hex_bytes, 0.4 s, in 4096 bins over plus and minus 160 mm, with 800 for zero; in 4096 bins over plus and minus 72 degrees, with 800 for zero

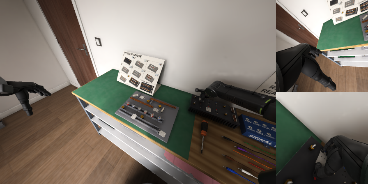R 466 491 486, 0 100 1, 51 -1 86, 24, tips 13 14 91, 14 63 92, 5 38 53, -8 35 47, -18 35 43. L -377 259 241, 0 100 0, 13 0 -99, 81, tips 13 10 103, 18 -89 104, 3 -90 105, -11 -90 102, -24 -88 86. Base. Camera 541, 0 65 76, 100 0 0

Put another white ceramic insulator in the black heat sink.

8007FF81B800800800E4D800800800800800800800800800800800800800800800800800800800800800000800800800800800800800800800800800800800800800800800800
